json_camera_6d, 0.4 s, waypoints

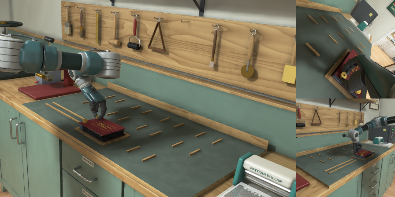R -233 77 1466, -4 95 30, 82 20 -53, 15, tips 16 34 123, 24 63 126, 7 63 125, -10 43 56, -22 42 51. Base. Camera 612, 6 -95 -31
{"arm": {"position": [-0.233, 0.077, 1.466], "rotation": [0.569, -0.226, 0.791, 0.822, 0.205, -0.532], "gripper": 0.015, "thumb": [0.016, 0.034, 0.123], "index": [0.024, 0.063, 0.126], "middle": [0.007, 0.063, 0.125], "ring": [-0.010, 0.043, 0.056], "little": [-0.022, 0.042, 0.051]}, "base": [0.000, 0.000, 0.000]}

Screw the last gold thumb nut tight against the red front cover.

{"arm": {"position": [-0.233, 0.076, 1.464], "rotation": [0.327, -0.278, 0.903, 0.944, 0.139, -0.299], "gripper": 0.022, "thumb": [0.016, 0.029, 0.124], "index": [0.024, 0.068, 0.126], "middle": [0.006, 0.068, 0.125], "ring": [-0.010, 0.043, 0.056], "little": [-0.022, 0.042, 0.051]}, "base": [0.000, 0.000, 0.000]}
